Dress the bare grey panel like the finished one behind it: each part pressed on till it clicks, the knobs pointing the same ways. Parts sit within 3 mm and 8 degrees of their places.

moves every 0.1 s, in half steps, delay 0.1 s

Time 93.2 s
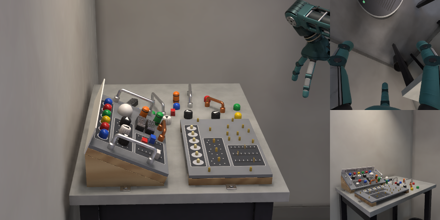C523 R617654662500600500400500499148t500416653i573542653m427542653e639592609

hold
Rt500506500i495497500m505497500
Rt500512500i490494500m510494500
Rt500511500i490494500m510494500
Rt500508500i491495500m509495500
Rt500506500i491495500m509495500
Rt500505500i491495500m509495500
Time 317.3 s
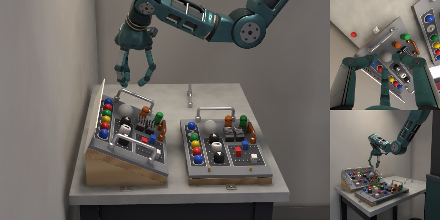C523 R471625602491599493546498411037t500473652i523513652m477513652e545587599

R426480570499494506500
R426498570499494506500
R427516565499494506500
R445528550499494506500
R465532531499496506500
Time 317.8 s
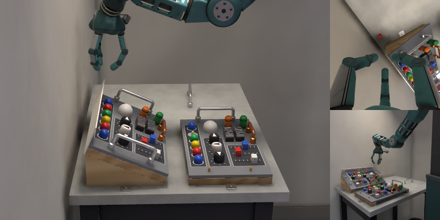C523 R452624621487599492551499414037t500473652i523513652m477513652e533576608

R484524513
R496512503
R500504498
hold
hold
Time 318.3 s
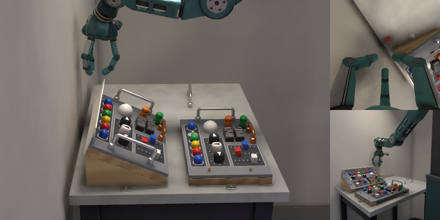C523 R449628623485598491552500415037t500473652i523513652m477513652e532575609

hold
R500504500
R500514500e500512500
R500528500e500530500
R500542500e500542500
R500550500e500542500
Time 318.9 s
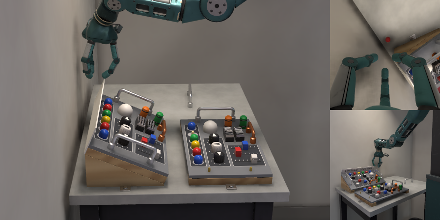C523 R448633623485598491552500415037t500473652i523513652m477513652e532580609

R500550500e500540500
R500544500e500540500
R500538500e500540500
R500536500e500540500
R500540500e500540500
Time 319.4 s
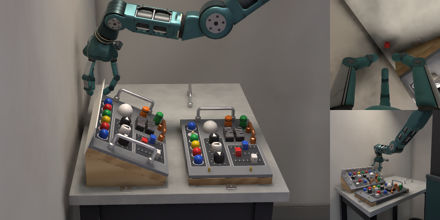C523 R448644623485598491552500415037t500473652i523513652m477513652e532589609

R500542500e500540500
R500538500e500540500
R500536500e500540500
R500534500e500540500
R502524500e498538500
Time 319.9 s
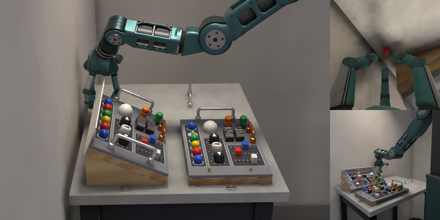C523 R448655623485598491552500415037t500473652i523513652m477513652e532600609

R500510500e498520500
hold
hold
hold
hold
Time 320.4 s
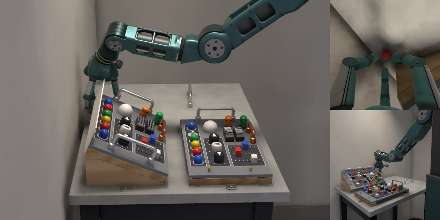C523 R448658623485598491552500415037t500473652i523513652m477513652e532605609

R500514502t500505500i496498500m504498500
R500528502
R502532500t500505500i496498500m504498500
R500524500t500505500i496498500m504498500
R500514500t500505500i496498500m504498500
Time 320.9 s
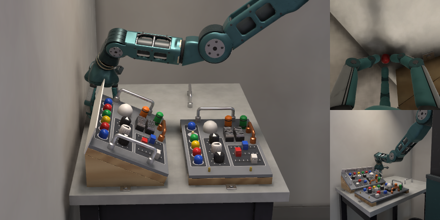C523 R448664624485598491552500415026t500480652i519511652m481511652e532605609

Rt500505500i496498500m504498500
Rt500505500i496498500m504498500
Rt500505500i496498500m504498500
Rt500501499i499499499m501499499
Rt500505497i492496496m507496496
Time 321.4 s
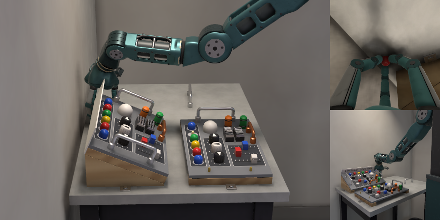C523 R448664624485598491552500415018t500484653i516509653m485509653e532605609

R500496500t500510494i486492492m513492492
R502472500t500513493i483490490m516491490
R504444497500498500500m516491491
R507418495t500512495i484491491
R511400494500496498500t500507497i489494494m510494495
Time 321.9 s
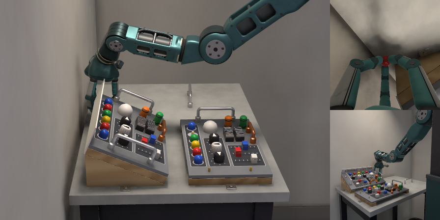C523 R449653623485598491553501415015t500486652i515508652m486508651e533605609

R515394493500496498500t500509496i487493493m512493494
R518394490500494498500t500510495i486492492m514492493
R529402484500490498500t500512494i484491491m515491491
R544414477500486498500
R567448466500480498500
